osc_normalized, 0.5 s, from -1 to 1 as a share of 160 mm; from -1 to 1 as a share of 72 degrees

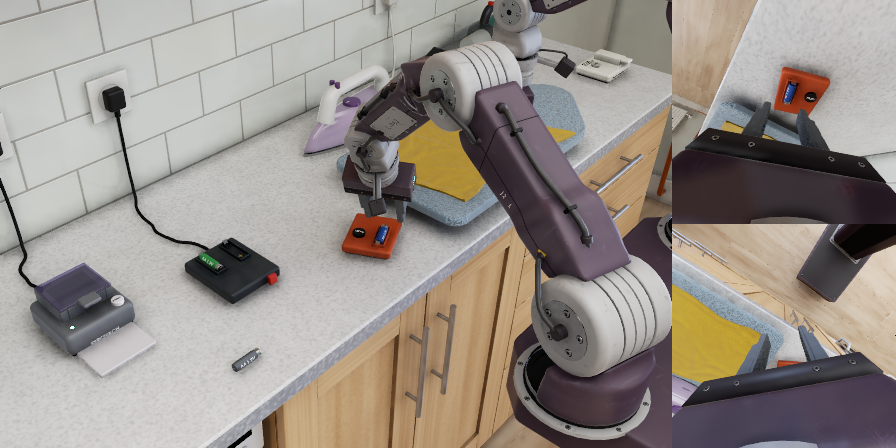R 419 -200 183, 0 0 -100, -72 70 0, 50. L 548 -57 85, 23 -44 -87, 88 47 0, 46. Camera -137 796 829, 56 -59 -58, -73 -69 0

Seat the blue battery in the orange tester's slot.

[-0.003, 0.000, 0.001, 0.000, 0.000, 0.000, 0.10, -0.229, 0.138, 0.406, 0.000, -0.003, 0.003, -1.00]
